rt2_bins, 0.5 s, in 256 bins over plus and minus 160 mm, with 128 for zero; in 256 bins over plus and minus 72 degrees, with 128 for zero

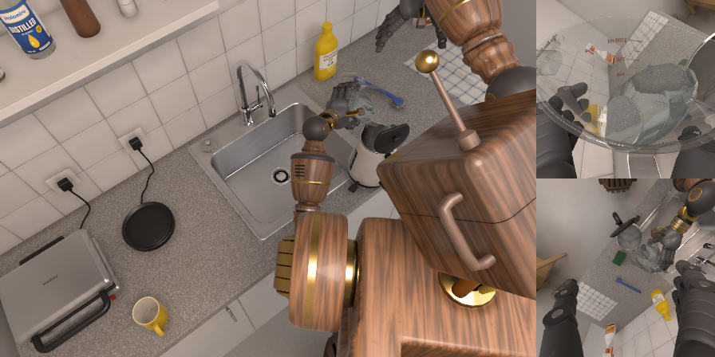R 665 44 1460, 0 0 -100, 0 100 0, 126, tips 0 -75 145, 23 74 147, 0 74 147, -23 74 147. L 726 154 1167, 81 -45 -38, -53 -27 -81, 105, tips 0 66 145, 23 -58 147, 0 -57 147, -23 -54 147. Camera -160 215 2133, 51 15 -85, 15 -99 -8

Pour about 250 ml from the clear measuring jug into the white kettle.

0 127 129 128 128 128 128 0 128 128 128 128 128 128 128 128 128 128 128 128 124 127 132 134 121 128 72 128 128 128 128 128 128 128 128 128 128 128 128
